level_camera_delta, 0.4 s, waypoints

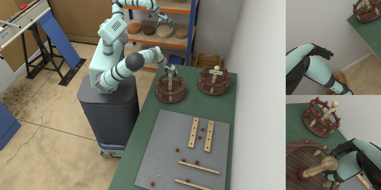R 105 967 1009, -1 100 0, 97 1 -25, 27, tips 11 19 104, 20 59 105, 5 58 105. L 92 867 1438, 0 100 0, -99 0 10, 81, tips 13 10 103, 18 -89 104, 3 -90 105. Base. Camera 2014, -6 75 66, 100 8 0

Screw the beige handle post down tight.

R501500502499581499486t501503500i500499500m500499500 L501501502500500500500 B500500500
